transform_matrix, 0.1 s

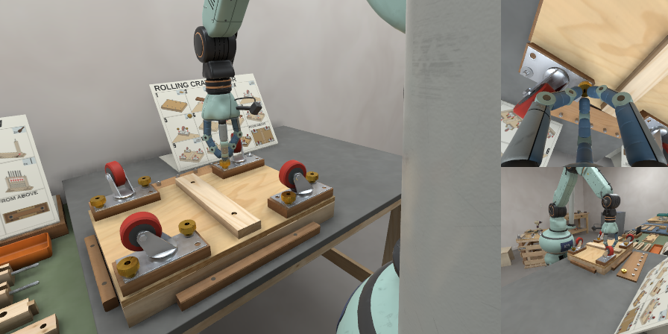R 502 -42 116, 0 0 -100, -5 100 0, 10, tips 0 -13 147, 11 7 147, -11 6 147. Base. Camera -81 286 352, 76 -53 -39, -59 -81 -5
matrix: -0.999 -0.050 0.002 0.502 -0.050 0.999 0.002 -0.042 -0.002 0.002 -1.000 0.116; gripper: 0.010; thumb: 0.000 -0.013 0.147; index: 0.011 0.007 0.147; middle: -0.011 0.006 0.147
base: 0.000 0.000 0.000

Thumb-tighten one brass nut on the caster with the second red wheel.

matrix: -0.849 -0.528 0.001 0.502 -0.528 0.849 0.003 -0.041 -0.002 0.002 -1.000 0.116; index: 0.012 0.007 0.147; middle: -0.011 0.006 0.146
